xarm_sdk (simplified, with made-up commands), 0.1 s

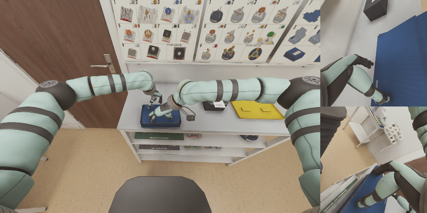R 400 -6 119, 14 0 -99, -9 100 -1, 76, tips 13 -5 104, 18 84 105, 3 83 105. L 530 31 76, -18 19 -96, -69 67 26, 81, tips 13 6 103, 18 -89 104, 4 -90 105. Base. Head 0 45. Camera 120 0 546, 65 0 -76, 0 -100 0
right.set_servo_cartesian([400.2, -5.6, 119.1, -179.4, 7.8, -174.6])
right.set_gripper_position(799)
right.move_thumb(13.1, -4.7, 104.5)
right.move_index(17.6, 84.0, 105.4)
right.move_middle(3.5, 83.1, 105.4)
left.set_servo_cartesian([529.8, 30.7, 75.9, 164.6, 0.8, -134.4])
left.set_gripper_position(850)
left.move_thumb(13.2, 5.9, 103.0)
left.move_index(17.6, -89.1, 104.2)
left.move_middle(3.6, -89.6, 105.4)
base.move(0.0, 0.0, 0.0)
head.move(0.0, 44.7)

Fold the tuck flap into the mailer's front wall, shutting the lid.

right.set_servo_cartesian([394.5, -5.9, 97.7, -179.2, 7.8, -174.4])
right.set_gripper_position(794)
right.move_thumb(13.1, -4.6, 104.5)
right.move_index(17.8, 83.4, 105.6)
right.move_middle(3.5, 83.3, 105.4)
left.set_servo_cartesian([529.2, 31.2, 71.2, 166.0, 0.7, -132.4])
left.move_thumb(13.2, 9.9, 104.0)
left.move_index(17.5, -88.6, 104.4)
left.move_middle(3.7, -89.7, 105.4)
base.move(0.0, 0.2, 0.0)
